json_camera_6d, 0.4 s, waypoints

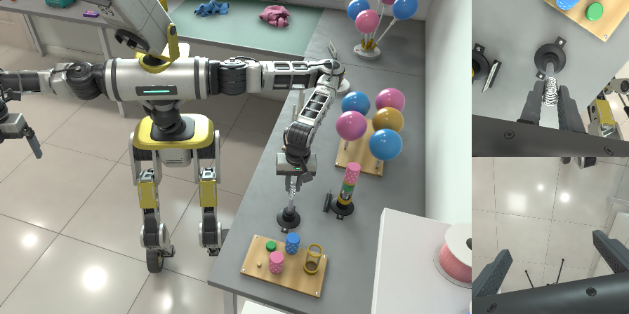R -594 -8 1032, 1 72 70, 100 -2 2, 110. L 171 90 1153, 1 71 70, -100 -2 3, 20. Base. Camera 1030, -1 -72 -70
{"right": {"position": [-0.594, -0.008, 1.032], "rotation": [-0.029, -0.698, 0.715, 1.000, -0.025, 0.017], "gripper": 0.110}, "left": {"position": [0.171, 0.090, 1.153], "rotation": [-0.042, 0.702, -0.711, -0.999, -0.025, 0.034], "gripper": 0.020}, "base": [0.000, 0.000, 0.000]}

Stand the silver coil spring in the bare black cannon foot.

{"right": {"position": [-0.594, -0.008, 1.032], "rotation": [-0.029, -0.698, 0.715, 1.000, -0.024, 0.017], "gripper": 0.110}, "left": {"position": [0.172, 0.105, 1.164], "rotation": [-0.043, 0.703, -0.710, -0.999, -0.026, 0.036], "gripper": 0.017}, "base": [0.000, 0.000, 0.000]}
